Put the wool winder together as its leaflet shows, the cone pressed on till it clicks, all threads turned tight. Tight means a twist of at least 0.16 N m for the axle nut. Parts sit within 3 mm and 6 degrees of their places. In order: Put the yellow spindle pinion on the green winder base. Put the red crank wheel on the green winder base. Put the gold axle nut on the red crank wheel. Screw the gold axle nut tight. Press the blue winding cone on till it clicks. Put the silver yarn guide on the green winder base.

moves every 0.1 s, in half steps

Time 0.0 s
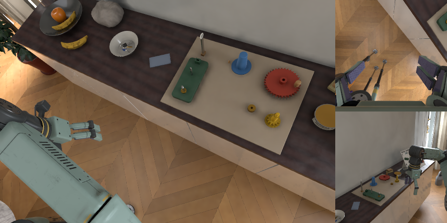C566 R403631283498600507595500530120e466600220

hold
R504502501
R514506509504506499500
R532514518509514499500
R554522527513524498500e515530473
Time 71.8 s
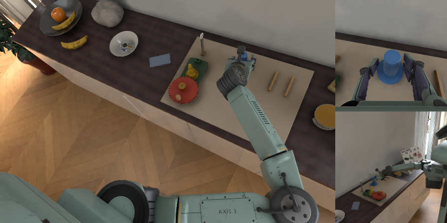C566 R532690372528564571594495467062e537644241

R500502500500502500500
hold
hold
R498500499500500500460
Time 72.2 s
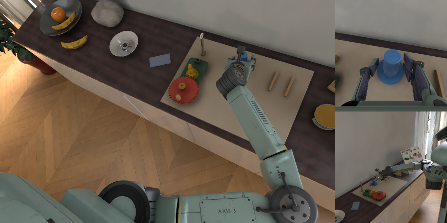C566 R532690372529564571594495467062e537645241

R500500500500500500460
R500500500500500500460
R500500500500500500460
R500500500500500500460
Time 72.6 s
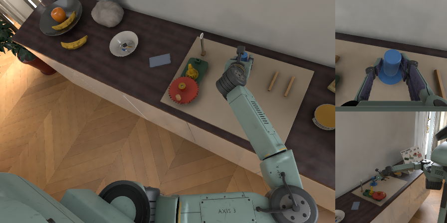C566 R532690372529564571594495467045e537645241

R500500500500500500460
hold
hold
hold
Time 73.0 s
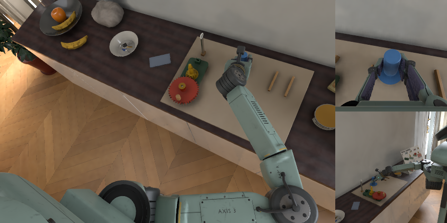C566 R532690372529564571594495467037e537645241

hold
R500482500
R497464501
R486446504500498500500
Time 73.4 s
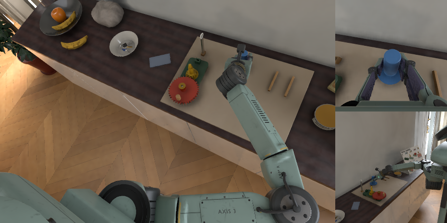C566 R532688372529564571594495466037e537643241

R469434507
R445430515500496500500e496452526
R428434517500496500500
R416440514500496500500
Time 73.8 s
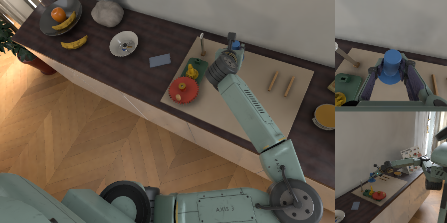C566 R521673375527564572595495469036e536634246

R411442504500496500500
R410450493500496500500
R407456482500494500500
R406462473500494500500
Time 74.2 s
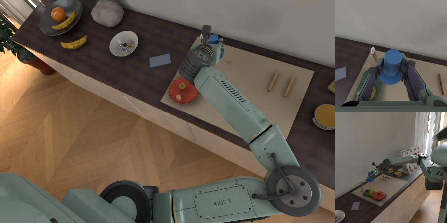C566 R502662373525564573596495472036e535627252

R409468468500496500500
R418472466500496500500e492468519
R430480470e492470519
R453496481
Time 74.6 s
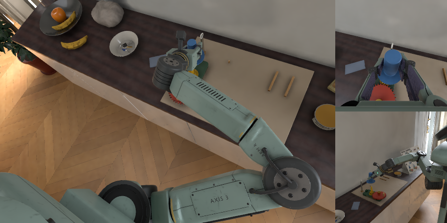C566 R484655367523564574597495475036e533620256

R476514490
R492514498
R498506499500498500500
R500500500
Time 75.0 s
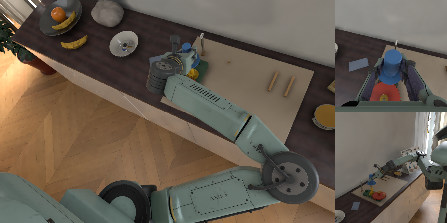C566 R481657365523564574597495475036e532620258

hold
hold
R500504500
R500510500
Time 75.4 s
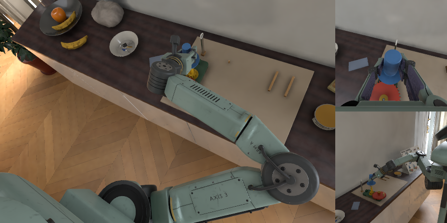C566 R481658365522564574597495475036e532621258

R500512500
R500512500498500499500
R500512500
R500512500
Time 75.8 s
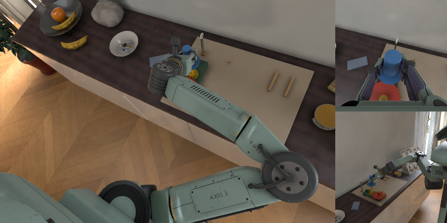C566 R481661365522564573597495475036e533622258

R500512500
R500510500501500498500
R500510500499500497500
R498512499
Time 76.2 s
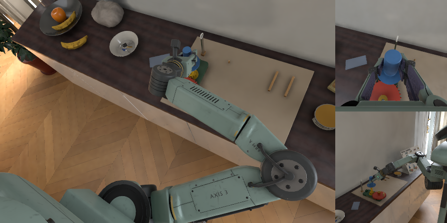C566 R481663365523564573597493475036e533623259

R500512500
R500512500
R500512500
R498512499
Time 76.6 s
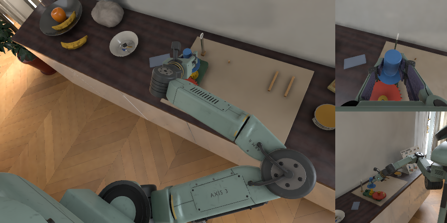C566 R481666366523565573597493475036e533624260

R500510500
R500510500
R500512500
R498512499
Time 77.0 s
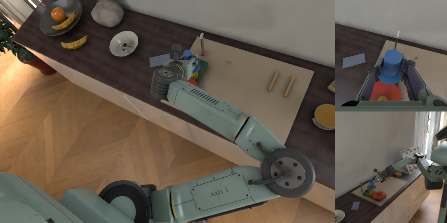C566 R481668366523565573597493475036e533625260

R500512500
R500512500
R500512500
R498510499
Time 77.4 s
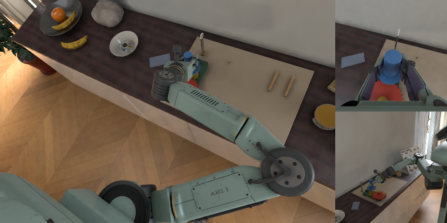C566 R481670366523564573597493475036e533627260

R501514498
R500520500
R500524500
R500530500
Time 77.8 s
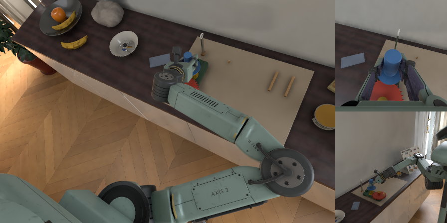C566 R480670365524563574597493475036e533627260

R500530500
hold
R500528500
R500524500
R500518500e500496500
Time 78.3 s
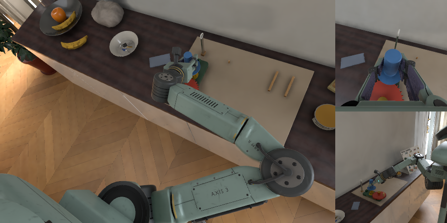C566 R480670365524563574597493475036e533628260

R500514500
R500510500
R500504500
R500500500
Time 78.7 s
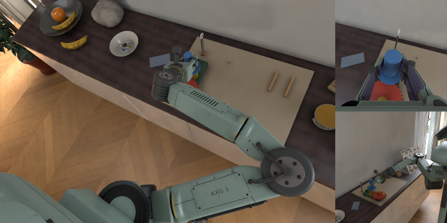C566 R480670366523564574597493475036e533626260

R500494500
R500490500
R500486500
hold
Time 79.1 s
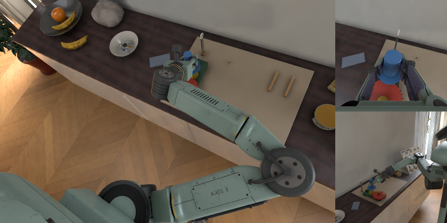C566 R480669365523565573597493476036e533625260

R500492500
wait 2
R500500500
R500508500
hold
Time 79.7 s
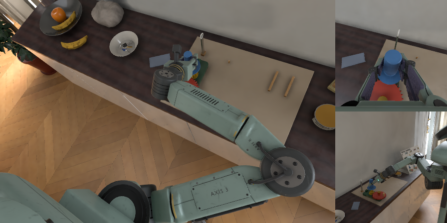C566 R481669366523565573597493475036e533626260

hold
hold
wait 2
R500502500500500500520
hold
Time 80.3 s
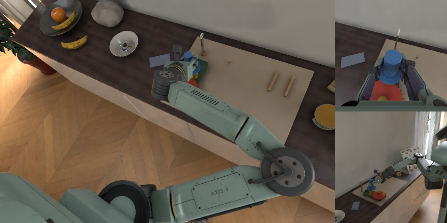C566 R481670366523565573597493475036e533626260

hold
hold
hold
hold
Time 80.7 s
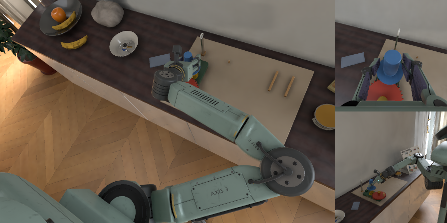C566 R481670366523565573597493475056e533626260

hold
hold
R498486493
R496470486
R495454482
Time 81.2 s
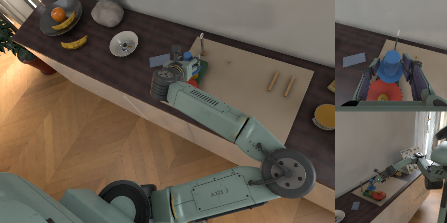C566 R480667364523565573597493475056e533625259

R496448484499502502500
R504446499492506506500
R512450521484512510500
R522468551479516514500
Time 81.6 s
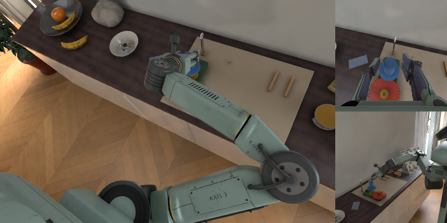C566 R480657363523568570596495473056e532618260

R531490575473520519500
R538508587469524518500
R537516585470524516500
R532524573475520513500
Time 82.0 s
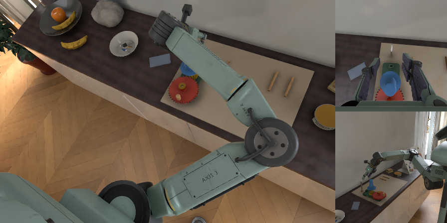C566 R488656381523585548590500457056e525616277

R526530558481514509500
R518530537490508505500
R509528518
R505516506501502498500
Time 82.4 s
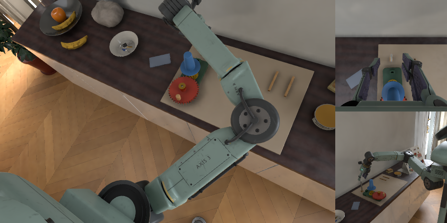C566 R492662389521590538587501451056e520619286

R502504501501500498500
R500500500
hold
R500504500500500500474
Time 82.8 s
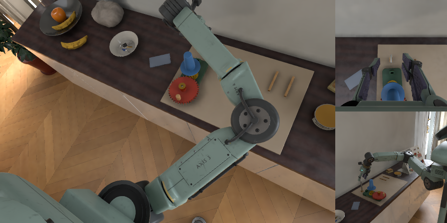C566 R492663389521590538587500451056e520619286

R503518505
R504534508
R505546510
R507550511
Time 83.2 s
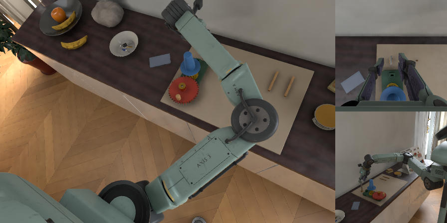C566 R493669391521590538587500451033e521622287

R505544510
R504534508
R501520504
hold
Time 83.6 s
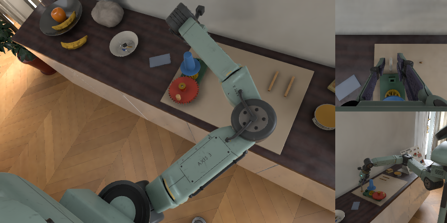C566 R494676392521590538587500451030e521626288

R500500500
hold
R500498500500500500470
hold
hold
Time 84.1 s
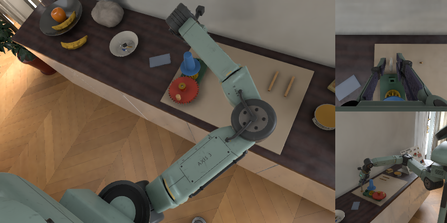C566 R494676392521590538587500451023e521626288

hold
hold
hold
hold
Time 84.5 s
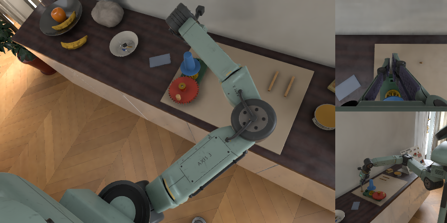C566 R494676392521590538587500451005e521626288

hold
hold
hold
R500484500
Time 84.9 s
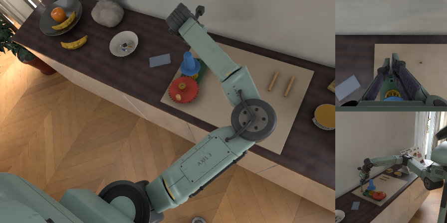C566 R494676392521590538587500451005e521626288

R500466500500498500500
R499452496500484500500
R497450491500468500500
R496460486500450500500
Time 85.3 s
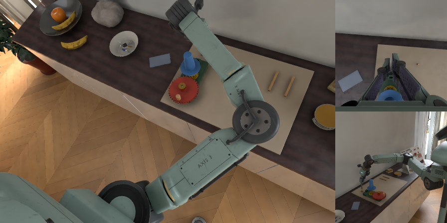C566 R493668391517590540592500461005e522622286

R493472483500438500500
R493480483500434500500
R493480483500432500500
R491482481500432500500
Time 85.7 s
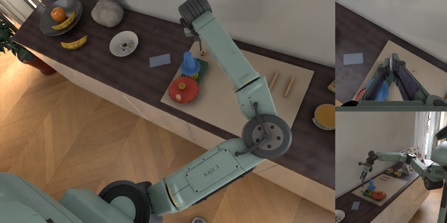C566 R492662388497590544600500507005e526625279

R491484481500432500500
R493486481498430499500
R493486481498432499500
R491486481500432500500
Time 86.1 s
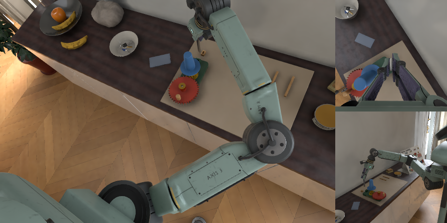C566 R490659384476590537584500555005e527630278

R491488481500434500500
R493490483500440500500
R494494486500450500500
R497506491500466500500
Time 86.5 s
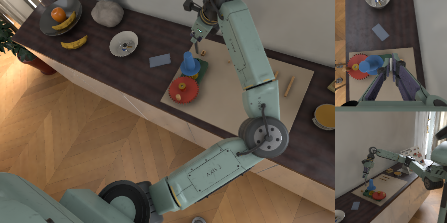C566 R489657380464590525557500582005e526632282

R498516493498480499500
hold
R500504500501498498500
hold
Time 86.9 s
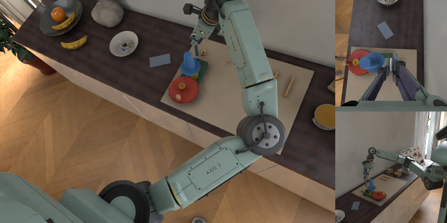C566 R488659379461590520545500589005e525634283

R500500500500500500500
hold
R500504500
R500508500
R500512500
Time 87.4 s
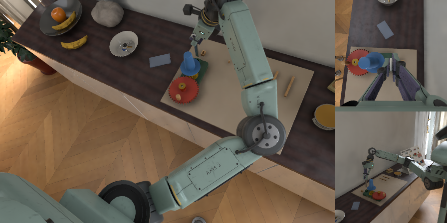C566 R488660379461590520545500589005e525634283

R500512500
R500512500
R500512500499500502500
R500512500
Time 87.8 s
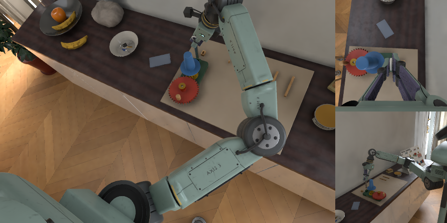C566 R488662379461590520545500589005e526636282

R500510500
R497510501
R497512501
R500512500
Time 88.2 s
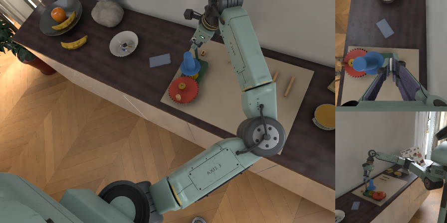C566 R488665380461590520545500589005e526637282

R503512499
R501510498
R500512500
R500512500
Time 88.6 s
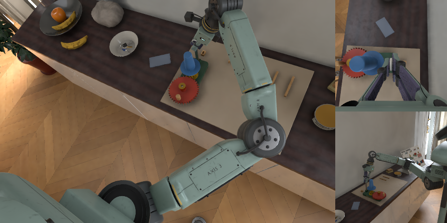C566 R488667379461590520545500589005e526638282

R500512500
R500510500
R500510500
R500510500
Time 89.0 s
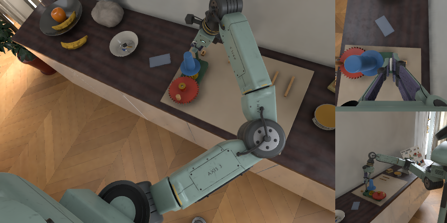C566 R488670379461590520545500589005e526640282

R500510500
R500508500
hold
hold
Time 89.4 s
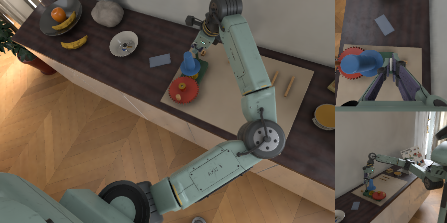C566 R488671379461590520545500589005e526641281

R500502500498500499510
R500502500498500499507
hold
hold
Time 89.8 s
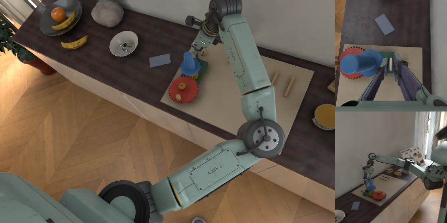C566 R488672379461590519545501589013e526641282

hold
hold
R503482499502500501510
R508462496
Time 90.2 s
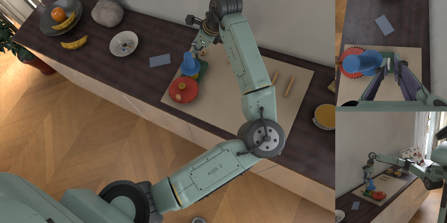C566 R488670379461590519545501589013e526640282

R513446493
R514440494
R514438494
R515432492
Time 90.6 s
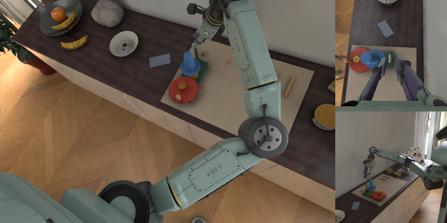C566 R492656378461590520545500589023e526634281

R518426491
R518424491
R519422493
R517424493
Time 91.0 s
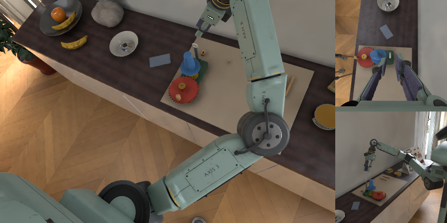C566 R495642376460590520545500589023e524625282

R514442494
R510458495
R505480497
hold
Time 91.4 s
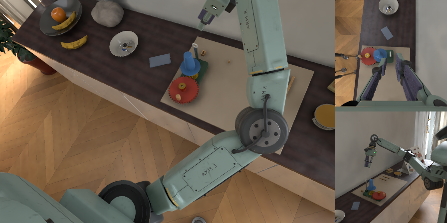C566 R497632375461590520545500589023e523619283

hold
hold
hold
hold
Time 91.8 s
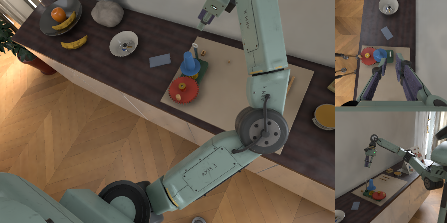C566 R497632375461590520545500589023e523619283

hold
hold
hold
hold
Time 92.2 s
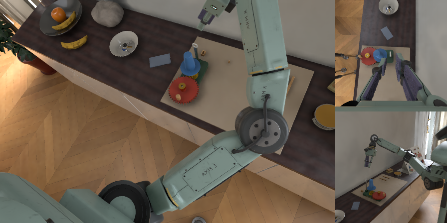C566 R497632375461590520545500589023e523619283

done
